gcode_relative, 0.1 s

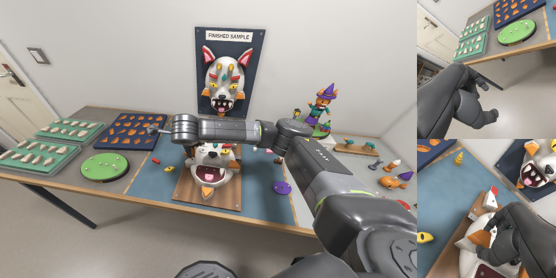R 493 -111 107, 0 0 -100, 89 -46 0, 16, tips 15 25 124, 15 68 125, 6 45 63, -10 43 56, -22 42 51. L 273 419 224, 0 0 -100, -100 0 0, 24, tips 15 -20 124, 15 -74 125, 6 -44 74, -10 -40 66, -21 -39 59. Base. Camera 90 -27 549, 69 -27 -68, -35 -94 2

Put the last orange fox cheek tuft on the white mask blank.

T1 G91 G1 X0.2 Y0.0 Z-6.0 A0.0 B0.0 C0.0 S0.9
